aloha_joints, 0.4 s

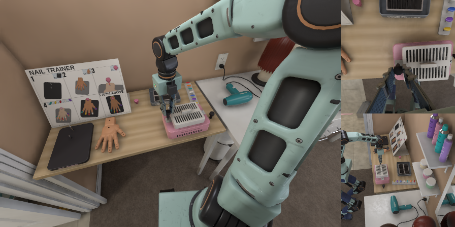R joints 36 20 63 112 -21 60 -168, 423 123 146, 0 0 -100, 41 -91 0, 25. Torso joints 225. Base. Camera -1 131 599, 66 -3 -75, -5 -100 0
[0.634, 0.351, 1.108, 1.958, -0.359, 1.053, -2.932, 0.18, 0.225, 0.000, 0.000, 0.000]

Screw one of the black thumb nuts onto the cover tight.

[0.615, 0.365, 1.089, 1.974, -0.375, 1.029, -2.902, 0.15, 0.225, 0.000, 0.000, 0.000]
